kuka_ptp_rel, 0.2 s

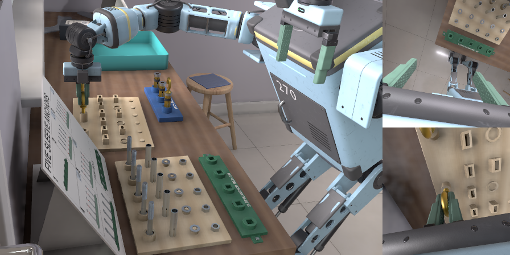R joints 126 37 -106 57 -79 81 -61, 657 -356 85, 0 0 -100, -98 18 0, 10. L joints 25 138 39 108 144 -96 41, 368 278 419, 0 0 -100, 0 -100 0, 110. Torso joints 345. Base. Camera 907 907 689, -40 -79 -47, -91 41 9

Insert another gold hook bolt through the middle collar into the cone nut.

R: PTP_REL {A1 2.28, A2 0.49, A3 0.61, A4 0.82, A5 0.26, A6 2.52, A7 0.34}
R: GRIP(0.3)
